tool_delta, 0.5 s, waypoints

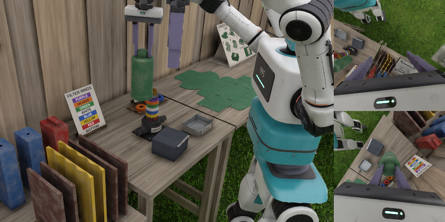R -64 413 1167, 0 100 1, -99 0 11, 41. L 30 249 722, 0 100 0, 0 0 -100, 128. Base. Camera 822, 3 49 87, 100 -6 0

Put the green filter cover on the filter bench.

R570525579500501611490 L500500500500500500500
